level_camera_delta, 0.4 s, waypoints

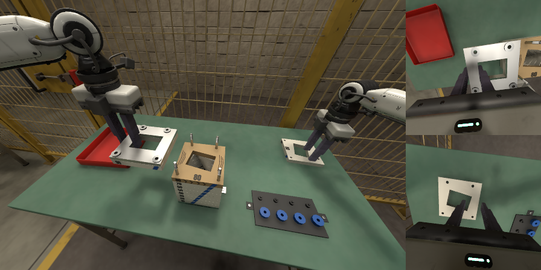R 439 417 371, 0 100 0, -20 0 -98, 48. L -211 278 287, -1 100 0, 99 1 -16, 30. Base. Head 1 41. Camera 473, 0 65 76, 100 0 0

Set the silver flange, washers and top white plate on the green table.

R500501500 L480626502500500499485 B500500500
